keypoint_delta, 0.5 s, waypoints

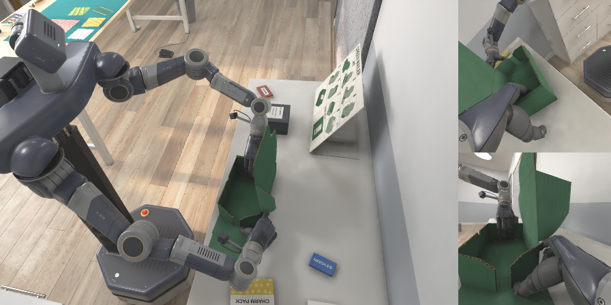R 11 948 531, -13 71 69, 74 -40 55, 53, tips 30 1 122, 15 93 125, 6 44 74, -10 40 66, -22 40 59. L 10 949 787, 1 100 4, 29 -4 96, 66, tips 15 -14 125, 21 -98 126, 4 -93 125, -12 -92 121, -27 -87 109. Base. Camera 973, -6 74 67, 100 8 0

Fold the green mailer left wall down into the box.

R496512502496506494507497505t483490498i501498500m500500500r500500500l500500499 L501501499499499496502499504t499496499i499497500m499500500r500502500l500501500 B500500500
